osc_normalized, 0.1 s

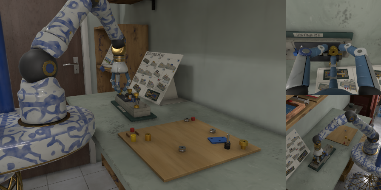R 448 336 91, 0 1 -100, 54 84 1, 33, tips 0 -25 147, 22 12 146, -21 13 146. Base. Camera 39 -784 351, 42 87 -24, 90 -44 -1

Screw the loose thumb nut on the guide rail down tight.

[0.000, 0.000, 0.000, -0.007, -0.003, 0.324, 0.53, 0.000, 0.000, 0.000, 0.000, 0.000, 0.000, 0.000, 0.000, 0.000, 0.000, 0.000, 0.000]
